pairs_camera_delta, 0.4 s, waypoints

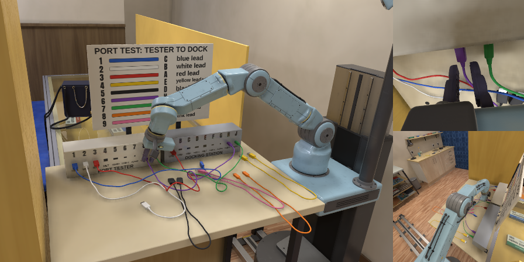R -176 94 1186, -37 82 44, 87 14 47, 17. Base. Camera 599, 5 -93 -38

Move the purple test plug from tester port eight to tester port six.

position x=+0 y=+3 z=+4 rotation rx=+4.5 ry=+1.7 rz=+2.7
